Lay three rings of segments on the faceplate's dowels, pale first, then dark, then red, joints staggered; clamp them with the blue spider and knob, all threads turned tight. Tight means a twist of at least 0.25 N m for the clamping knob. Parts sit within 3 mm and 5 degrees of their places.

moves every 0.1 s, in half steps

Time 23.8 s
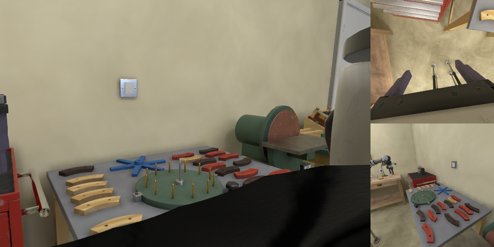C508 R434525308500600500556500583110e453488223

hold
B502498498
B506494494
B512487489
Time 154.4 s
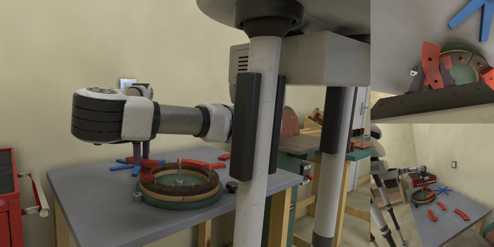C508 R463564447500600500540500591037e461512357

R490510498
hold
hold
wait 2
B498500500
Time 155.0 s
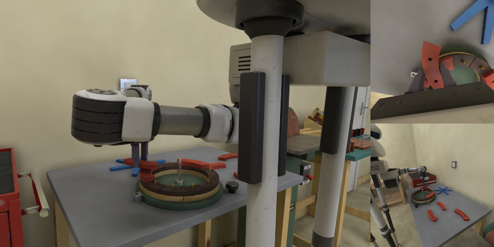C508 R463565447500600500540500592037e461512357

B491499500
B477498500
B461497500
B450496500
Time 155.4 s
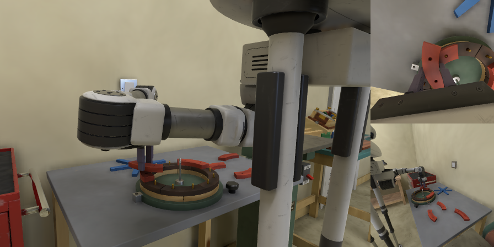C508 R470565438500600500540500592037e467512350

B445496500
B448496500
B456496500
B470497500
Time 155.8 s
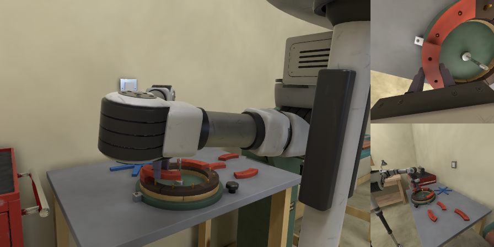C508 R483564423500600500540500592037e481512334

B486499500
hold
hold
hold
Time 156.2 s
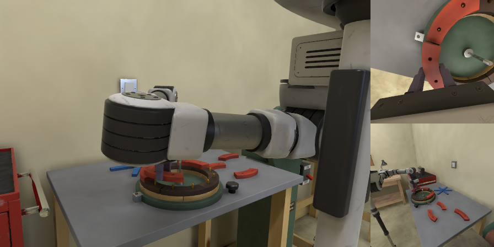C508 R485565421500600500540500592037e483512331

hold
hold
hold
R499504499
R500508497
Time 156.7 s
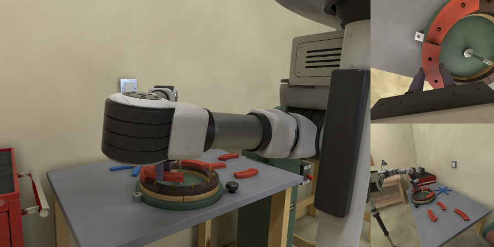C508 R485565421500600500540500592037e483512331

R499512499
R500516500
R501518501
R501520501
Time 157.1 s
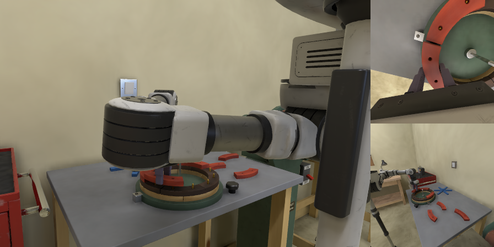C508 R485568421500600500540500592037e483514331

R501520501
R500520500500500500500
R500512500
hold
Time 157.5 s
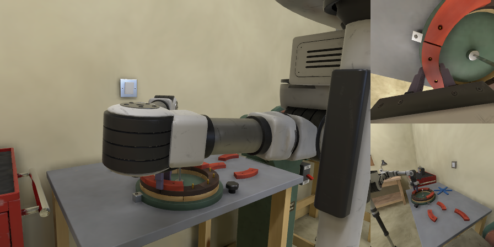C508 R485572421500600500540500592037e483516331

hold
R500504500500500500513
hold
hold
hold
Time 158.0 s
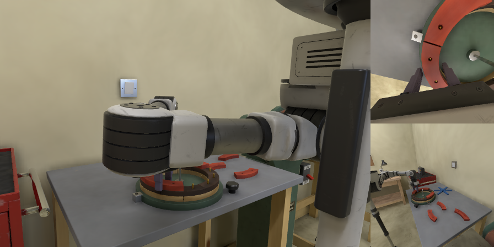C508 R485572421500600500540500592050e483516331

R500492500
R500480500
R507470504500498500500
R517464512500494500500
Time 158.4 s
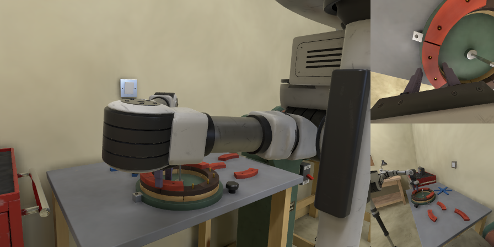C508 R485569421500600500540500592050e483514331

R534470526500486500500
R552484542500480500500
R570496557500474500500
R585500568500468500500
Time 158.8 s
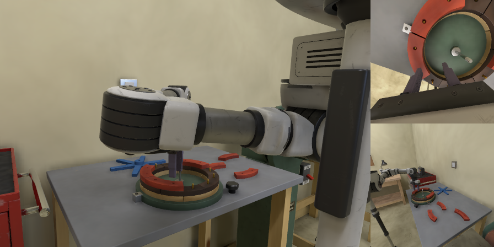C508 R496564429500600500527500596050e479510341

R594500573500464500500
R595500575501464499500
R595500575500464497500
R595500575500464497500
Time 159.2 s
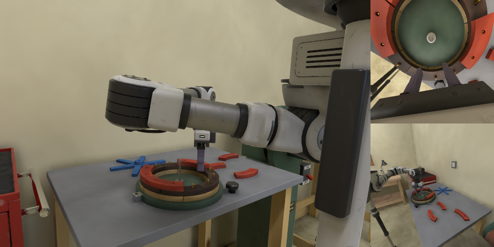C508 R513565443500600500504500600050e475505365

R595498575500464500500
R595500575500462500500
R595500575501462499500
R595500575501464499500
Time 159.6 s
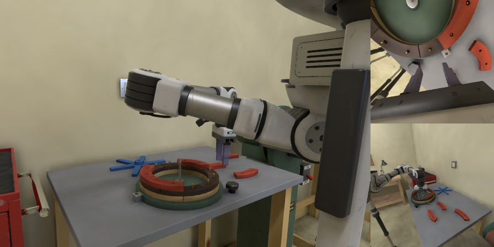C508 R536564461500600500474500597050e478501392

R595502575500464500500
R594508573500464500500
R585522568501468499500
R571538556501472499500
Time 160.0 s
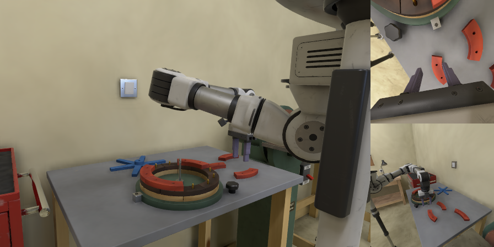C508 R554566475500600499453501588050e489499417

R553542543501480499500
R534534529503486500500
R517520514
R507508504500498500500
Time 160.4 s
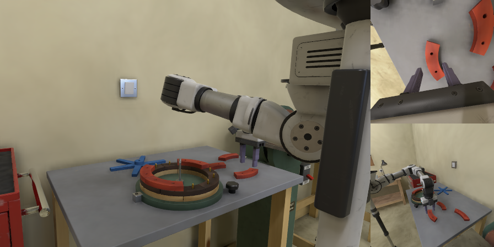C508 R564574483500600500441500581050e495502427

hold
hold
hold
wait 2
R497500500
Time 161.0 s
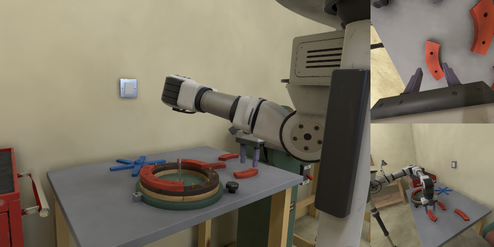C508 R564574483500600500441500581050e495502427

hold
hold
hold
R501512501
R500526503
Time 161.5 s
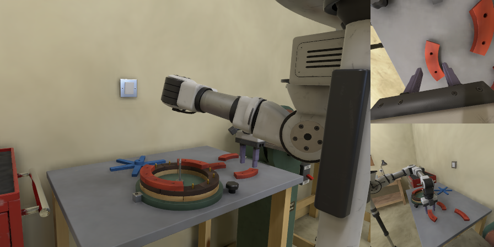C508 R564575483500600500441500581050e495503427

R500538503e501524507
R500542500e500526506
R501536499e499522504
R500524500
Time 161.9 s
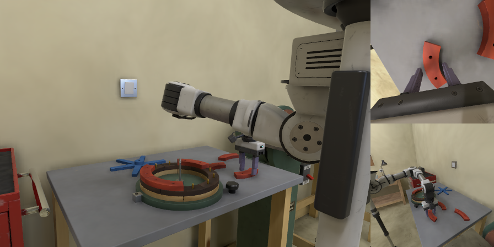C508 R564582483500600500441500581050e495507428

R500514500
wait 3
R500500500500500500460
R500500500500500500460
R500500500500500500460
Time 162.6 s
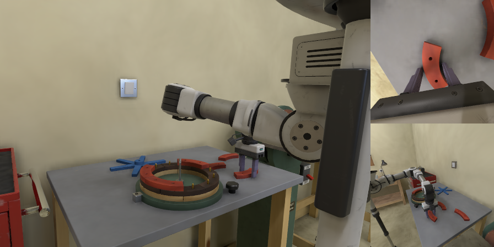C508 R564584483500600500441500581050e495508428

hold
hold
R500500500500500500462
hold
hold
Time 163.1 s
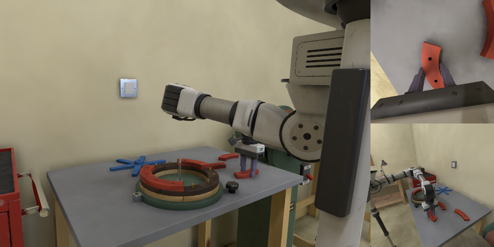C508 R564584483500600500441500581037e495508428

R500494500
R499482499
R490460490
R478436474
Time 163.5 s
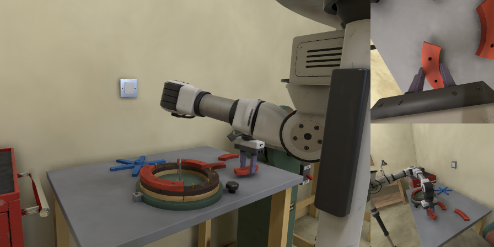C508 R563580483500600500441500581037e494506427

R462426456
R448428439
R435444424
R425468414
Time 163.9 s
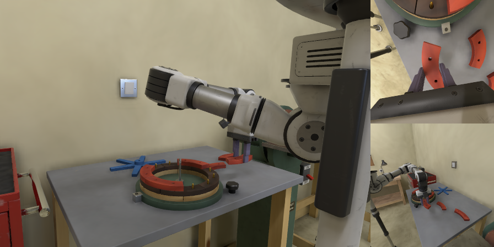C508 R551565468500600501441500581037e486498411

R422488408
R421496407
R421500407e468512361
R421502407e479520358
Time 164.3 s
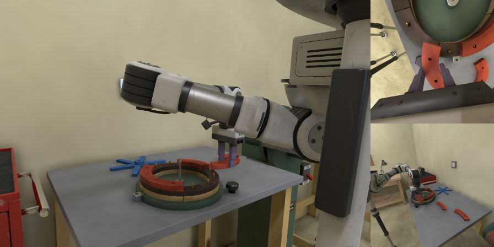C508 R534564449500600500441500581037e477498383

R422502408e493516358
R423500410
R430500417
R440500430
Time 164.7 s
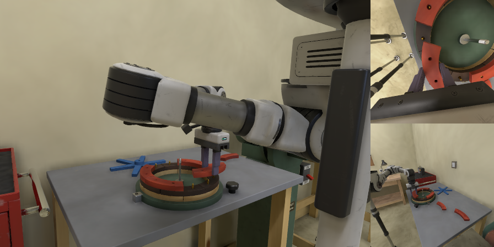C508 R519564430500600500441500581037e477501353

R455500449
R471500467
R483500483
hold
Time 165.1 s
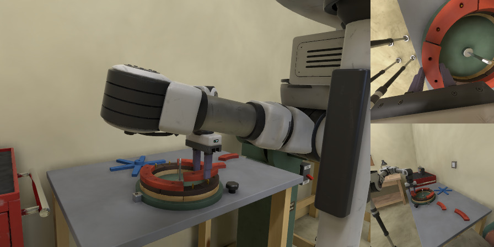C508 R513564424500600500441500581037e481503340

hold
hold
R501504499
R501506499
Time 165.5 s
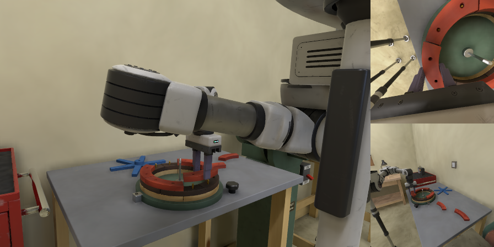C508 R513565424500600500441500581037e481503340

R503512500
R501516501
R500518500
R500518500
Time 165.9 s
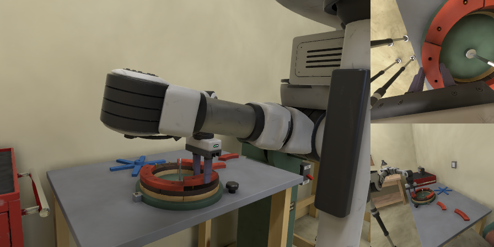C508 R513568424500600500441500581037e481504340

R500520500
R500520500
R500512500
hold
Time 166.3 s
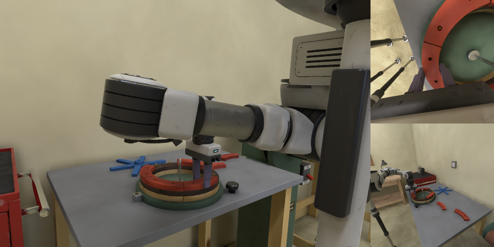C508 R513571424500600500441500581037e480506340

hold
R500500500500500500513
hold
hold
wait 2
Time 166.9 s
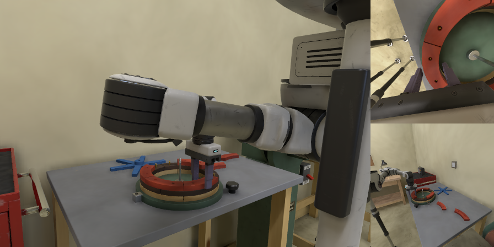C508 R513571424500600500441500581050e480506341

hold
R500498500
R501486501
R501472504500496500500
R507460518500486500500
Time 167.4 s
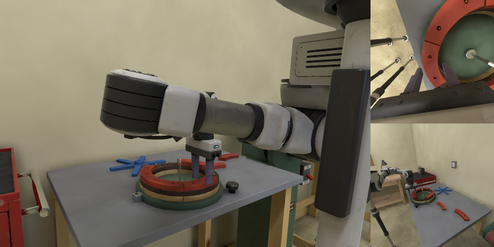C508 R513567425500600500439500579050e480505341

R512458538500472500500
R522472565500450500500
R529490589500432500500
R537498609500418500500
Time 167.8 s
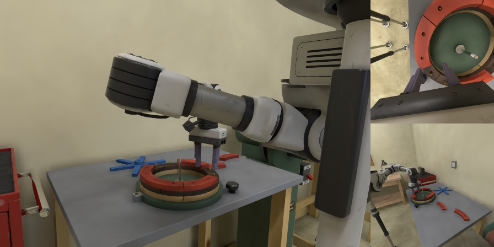C508 R518562440500600500413500550050e478497357

R541500619500408500500
R542500624501404499500
R542500624501404499500
R541500625501404501500e525500632
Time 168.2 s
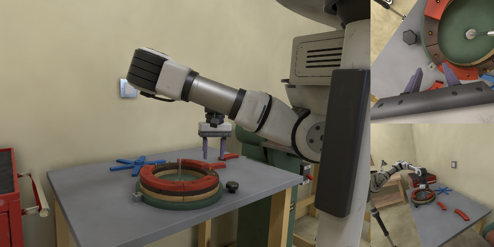C508 R527562466501600500402501482050e480490387

R542500626501404501500e528522629
R542502626500404500500e539518624
R541502625500404500500
R542500624501402501500
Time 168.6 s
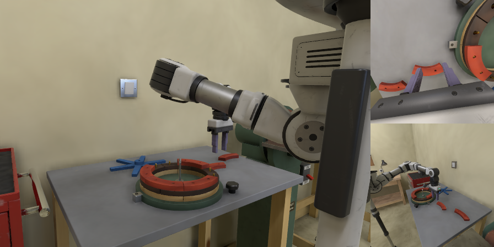C508 R537562493500600499436500423050e489493414

R541500625501402501500
R541500625501404501500
R541502625501404501500
R541510625503404500500
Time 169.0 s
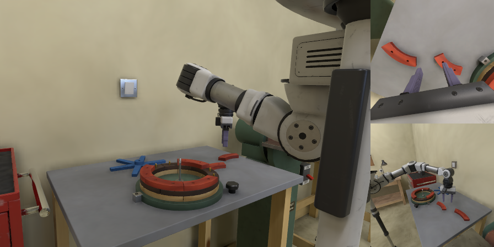C508 R545562516500600499493499400050e506494435

R538520622503406500500
R533538608501416501500
R527552588500432500500
R518548561500452500500
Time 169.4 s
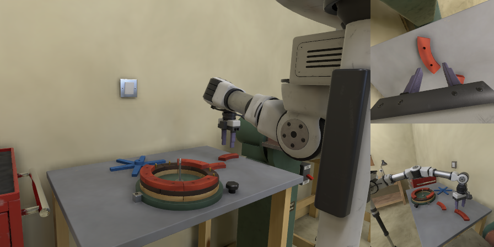C508 R553570540501600499554499416050e528503452

R509536538501470501500
R501520518501486501500
hold
hold
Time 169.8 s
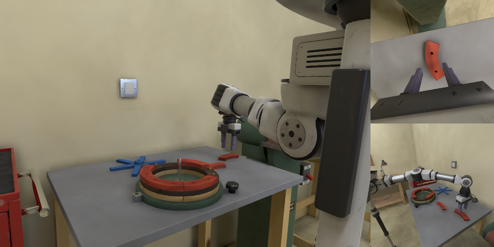C508 R554573544500600500562500422050e535508456

hold
R500512500
R501528499
R501540499
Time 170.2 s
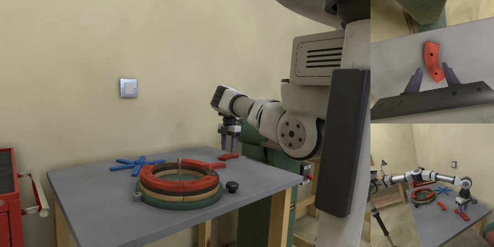C508 R554577543500600500562500421050e534509456

R499544499
R500536500
R500526500
R500514500
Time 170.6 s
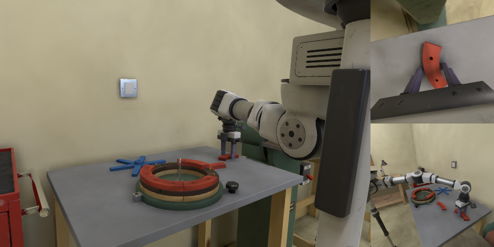C508 R554584543500600500562500421050e534513456

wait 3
R500498500500500500460
R500500500500500500460
R500500500500500500460
hold
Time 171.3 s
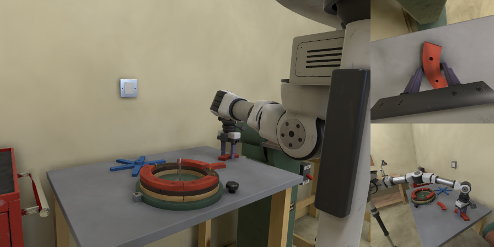C508 R554584543500600500562500421050e534513456

hold
R500500500500500500461
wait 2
R500492497
R499480496500502500500
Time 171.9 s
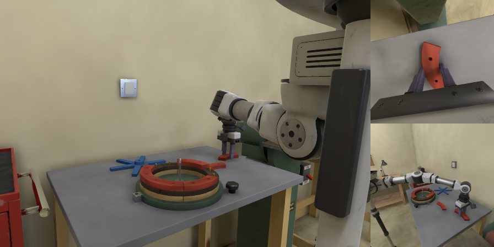C508 R554584543500600500562500421037e534513456

R493456484500512500500
R489432466500524500500
R481420440500540500500
R473426415500556500500
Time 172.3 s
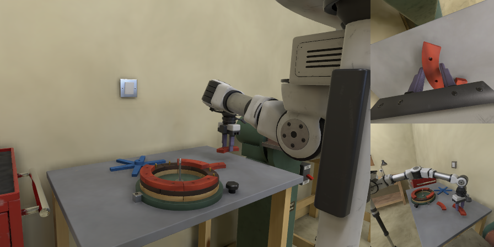C508 R552571536500600500548501412037e524503451

R467448395499568499500
R463472382499576499500
R462490378499580499500
R462496378499580499500
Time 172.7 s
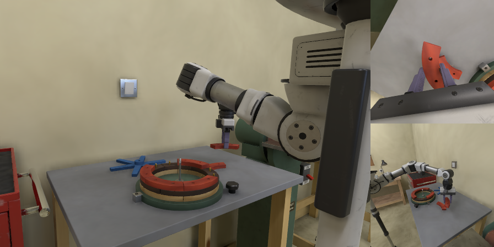C508 R544564513500600501497501400037e504493433

R462500378497580500500
R461500376497582500500e429498399
R461500376499582499500
R462500378499580499500
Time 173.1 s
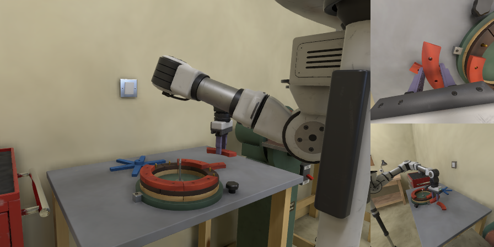C508 R536564487500600501442501419037e488491411

R462500378500580500500
R462500378500580500500
R465500386497574500500
R470500403497564500500
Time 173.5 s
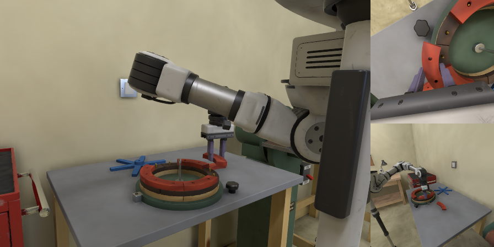C508 R528564462500600501407500463037e479492387

R478502429500550500500
R485502453500532500500
R492500474500518500500
hold
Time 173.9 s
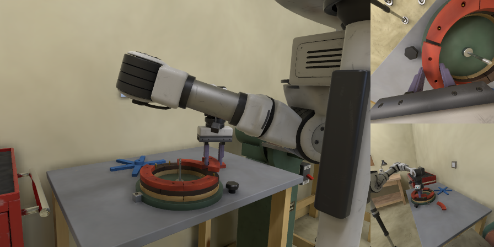C508 R525564450500600501401500488037e477494374

hold
hold
hold
R500504500
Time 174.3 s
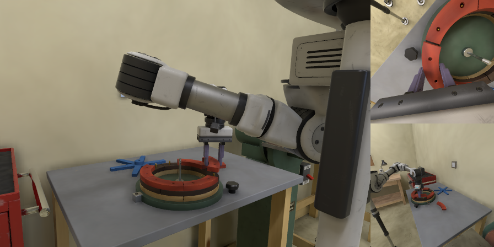C508 R525564450500600501401500489037e477494374

R501508499497500500500
R503514500
R501516501500500500500
R500518500
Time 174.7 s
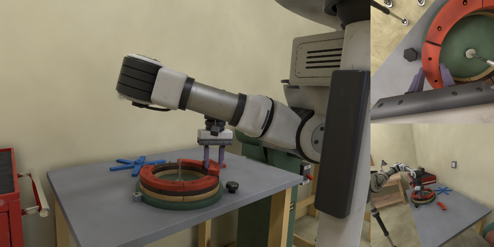C508 R525567450500600500401500489037e477495375

R499520499
R497520500
R500518500
R500512500
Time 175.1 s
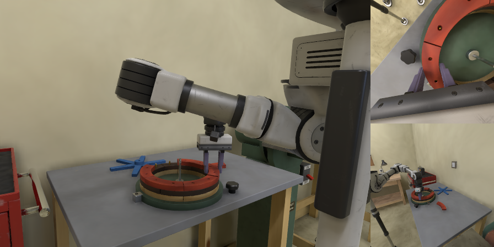C508 R525571450500600500401500489037e477497376

hold
hold
R500500500500500500513
hold
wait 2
